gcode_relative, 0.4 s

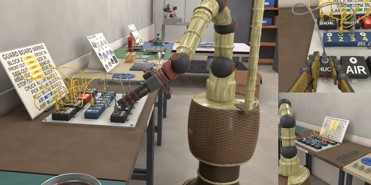R 639 317 950, 77 -24 -60, -31 -95 -2, 24. Base. Camera 851 1497 1322, -22 -94 -27, -97 23 1

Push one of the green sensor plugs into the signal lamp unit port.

G91 G1 X-24.3 Y-11.0 Z71.8 A1.9 B7.2 C1.3 S23.6
